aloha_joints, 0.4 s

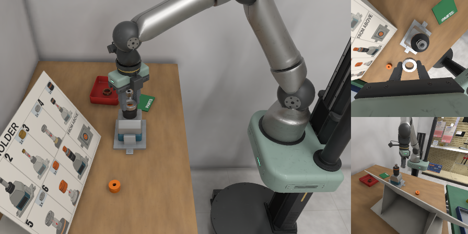R joints 29 32 49 90 -25 70 -105, 573 48 204, 0 0 -100, -78 -63 0, 38. Torso joints 460. Camera 528 818 868, -9 -73 -68, -100 6 7
[0.506, 0.557, 0.852, 1.570, -0.435, 1.215, -1.827, 0.35, 0.460]

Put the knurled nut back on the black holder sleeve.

[0.620, 0.551, 0.874, 1.520, -0.431, 1.275, -1.943, 0.25, 0.460]
